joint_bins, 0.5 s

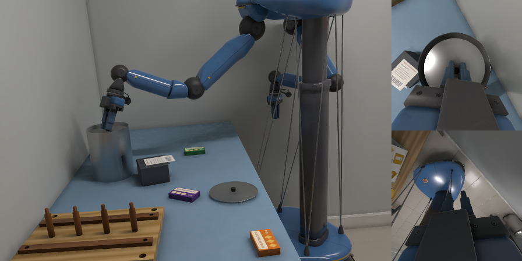R joints -3 -40 141 0 -101 0, 191 -214 41, 1 1 -100, 5 -100 -1, 21. L joints 54 45 69 -14 -91 32, 430 782 209, 2 45 -89, 100 -3 1, 16. Torso joints 678. Base. Camera -797 1703 574, 61 -74 -27, -78 -62 -8

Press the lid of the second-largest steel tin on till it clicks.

137 126 129 129 131 119 56 128 129 147 128 110 124 0 128 128 128 128
